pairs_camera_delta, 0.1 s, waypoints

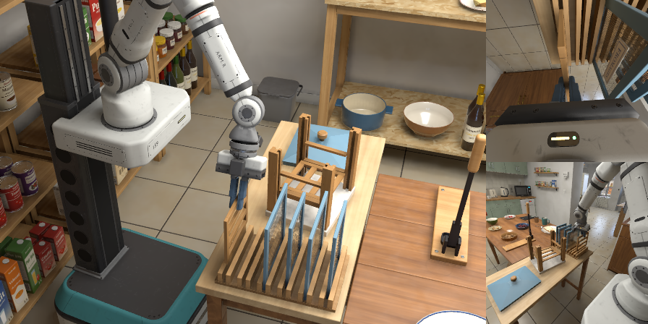R -16 100 1453, -13 97 20, 95 18 -25, 8. Camera 1122, 0 -81 -59

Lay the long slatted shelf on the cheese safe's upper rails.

position x=+1 y=-70 z=-52 grip=-7
